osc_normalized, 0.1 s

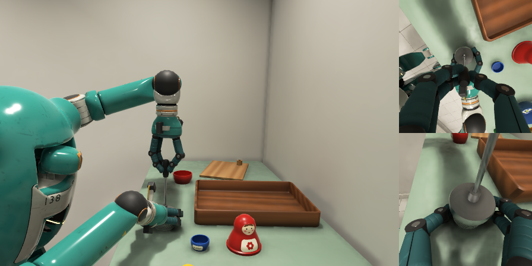R 411 67 23, 9 84 -53, 99 -2 13, 54, tips 0 -28 145, 12 48 147, -12 39 147. L 424 68 183, 0 0 -100, 94 -35 0, 5, tips 0 12 144, 12 -11 146, -12 -10 146. Base. Camera 595 -676 404, -10 98 -16, 99 11 2

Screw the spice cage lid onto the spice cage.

[0.000, 0.000, 0.000, 0.000, 0.000, 0.000, 0.37, 0.000, 0.000, 0.000, 0.000, 0.000, 0.000, 0.000, 0.000, 0.000, -0.003, -0.001, -0.001, 0.000, 0.002, -0.322, 1.00, 0.000, 0.000, 0.000, 0.000, 0.000, 0.000, 0.000, 0.000, 0.000, 0.000, 0.000, 0.000]
